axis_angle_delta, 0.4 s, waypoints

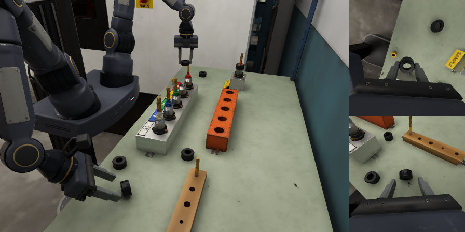R 369 -422 895, 54 45 -71, 65 -76 1, 61. L 342 333 978, 0 0 -100, 95 30 0, 41. Base. Camera 648 -771 1369, -26 81 -53, 95 32 1

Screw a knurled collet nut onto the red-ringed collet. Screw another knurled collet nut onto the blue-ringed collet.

right position: 1.9 1.9 -2.5; rotation: -0.03 0.41 0.91 0.6
left position: 0.0 0.0 0.0; gripper: 3.1
base: 0.0 0.0 0.0
